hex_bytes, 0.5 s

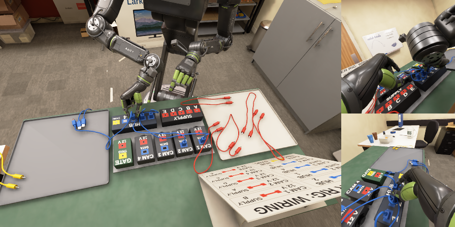R -127 549 362, 9 78 -62, -98 -4 -20, 3, tips 16 34 125, 16 60 126, 6 45 62, -10 43 56, -22 42 51. L 28 473 447, -43 69 -58, 14 69 71, 12, tips 15 -27 124, 15 -66 125, 6 -43 74, -10 -41 66, -21 -39 59. Base. Camera 625, 4 82 56, 100 -5 0

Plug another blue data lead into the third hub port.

7E87FC8157EA7F47EBFFF81E8BF78C8207507808008008008008008008008008008018027FC800800800DE9800800800800800800800800800800800800800800800800800800
